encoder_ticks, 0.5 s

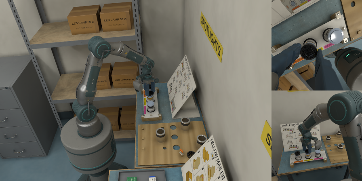R joints -28 20 112 -1 52 -104, 442 217 115, -6 -5 -100, -73 -68 8, 47. Torso joints 101. Base. Camera 389 -1159 1183, -2 80 -60, 99 -5 -10
1725,2280,3320,2033,2643,868,47,101,0,0,2048

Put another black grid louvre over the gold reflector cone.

1726,2290,3327,2032,2627,868,44,101,0,0,2048
